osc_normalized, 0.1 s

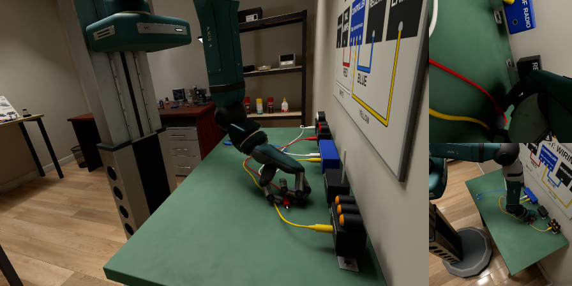R 583 -119 -1, 20 -47 -86, 92 39 0, 0, tips 17 37 105, 18 60 106, 6 43 66. Base. Camera 716 -506 298, -58 75 -33, 81 57 -12

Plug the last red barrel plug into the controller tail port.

[-0.002, 0.003, 0.032, -0.019, 0.027, 0.033, 1.00, 0.000, 0.000, 0.000, 0.000, 0.000, 0.000, 0.000, 0.000, 0.000, 0.000, 0.000, 0.000]
